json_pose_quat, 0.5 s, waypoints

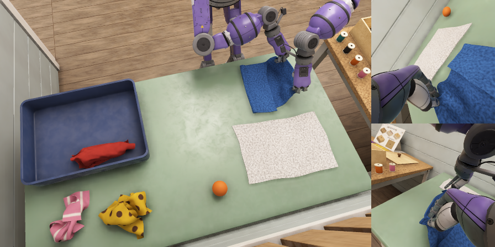R 395 128 73, 1 25 -97, 97 22 6, 0, tips 16 41 124, 22 57 125, 4 54 125, -13 50 122. L 568 126 73, 0 25 -97, -95 31 8, 0, tips 15 -34 125, 22 -49 125, 8 -49 125, -13 -47 122. Base. Camera 980 -497 1040, -36 10 -93, 25 97 1
{"right": {"position": [0.395, 0.128, 0.073], "rotation": [0.077, -0.616, -0.777, -0.102], "gripper": 0.000, "thumb": [0.016, 0.041, 0.124], "index": [0.022, 0.057, 0.125], "middle": [0.004, 0.054, 0.125], "ring": [-0.013, 0.050, 0.122]}, "left": {"position": [0.568, 0.126, 0.073], "rotation": [0.074, -0.579, 0.805, 0.103], "gripper": 0.000, "thumb": [0.015, -0.034, 0.125], "index": [0.022, -0.049, 0.125], "middle": [0.008, -0.049, 0.125], "ring": [-0.013, -0.047, 0.122]}, "base": [0.000, 0.000, 0.000]}

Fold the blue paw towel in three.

{"right": {"position": [0.393, 0.084, 0.089], "rotation": [0.152, -0.602, -0.758, -0.198], "thumb": [0.019, 0.071, 0.109], "index": [0.020, 0.042, 0.119], "middle": [0.005, 0.044, 0.121]}, "left": {"position": [0.568, 0.078, 0.089], "rotation": [0.144, -0.565, 0.787, 0.200], "thumb": [0.019, -0.068, 0.109], "index": [0.019, -0.029, 0.115], "middle": [0.005, -0.040, 0.121]}}
